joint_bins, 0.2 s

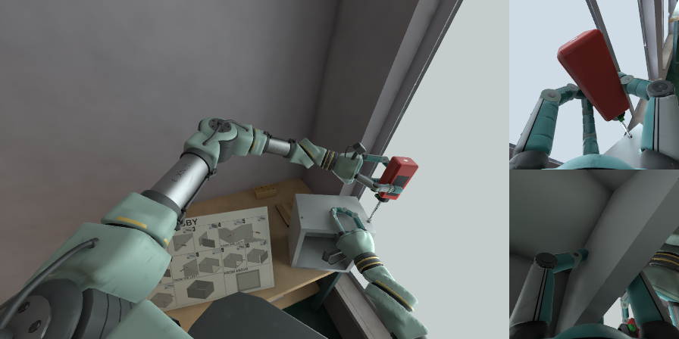R joints 17 22 -35 117 15 -32 30, 555 -22 1056, 82 58 1, -1 -1 100, 7, tips 0 -17 144, 4 8 145, -5 8 143. L joints 98 18 -114 75 17 47 148, 577 -123 1216, -2 -100 -7, -100 2 7, 29, tips 0 38 145, 5 -14 141, -4 -15 140. Torso joints 454. Base. Head 28 36. Camera 102 41 1506, 71 38 -59, 47 -88 0

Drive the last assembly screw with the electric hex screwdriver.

128 128 128 128 128 128 128 91 128 128 128 128 128 128 128 128 128 128 128 128 128 128 128 128 50 128 128 128 128 128 128 128 128 128 128 128 128 128 128 128
